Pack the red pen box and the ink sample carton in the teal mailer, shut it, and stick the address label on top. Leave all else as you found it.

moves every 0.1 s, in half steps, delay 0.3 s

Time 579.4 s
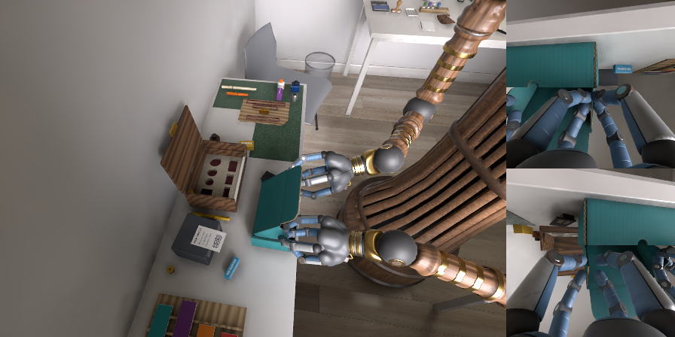C556 R529678360406534495479434428028t500476679i524500679m500524679r476500679e658681442 L518683316413542526508564424004t500513673i508500676m498489676r487502677e679662269

R521490581 Lt502495497m503519487
R502486589502498491500 Lt502495497
R484480569505496474500 Lt502495497i481503487
R473474546508492462500 Lt502495497
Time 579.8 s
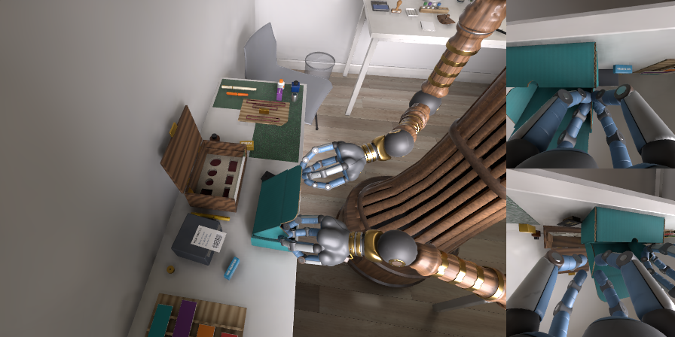C556 R539676368407535486486434426028t500476679i524500679m500524679r476500679e668681453 L518683316413542526508564424004t500513673i508499676m498489676r487502677e679662269

R466468535509488455500 Lt502495497
R464466534509488455500 Lt502495496
R466466532510490457500 Lt502495496
R472472524509492465500 Lt502495497
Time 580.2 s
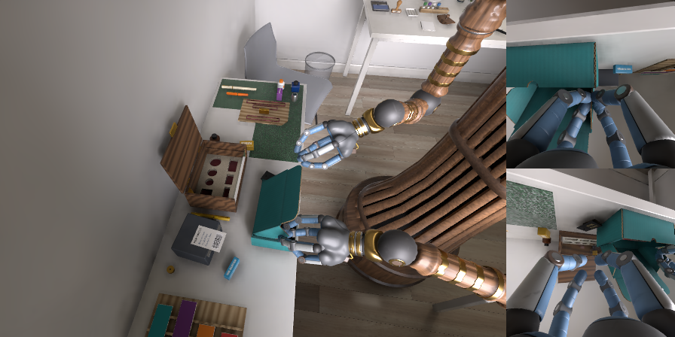C556 R536672382418554484477441422028t500476679i524500679m500524679r476500679e668681454 L518683316413542526508564424005t500513673i508499676m498489676r487502677e679662269

R483480516505494476500 Lt502495497
R492490510 Lt502496498i481502487
Lt502496498
Lt502496498
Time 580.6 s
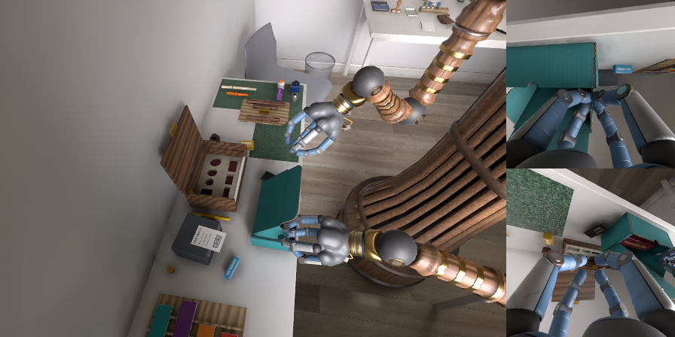C556 R529667388437576482469454417028t500476679i524500679m500524679r476500679e647679439 L518683316413542526508564424004t500512673i508499676m498489676r487502677e679662269

Lt502496498
Rt500492498i494500500m500506500r494500500 Lt502496498
Rt500490500i487500493 Lt502496498
Rt500478506i487500493m500514505r494500499 Lt502496498
Rt500478506i487500493m500514505r494500500 Lt502496498r514488492
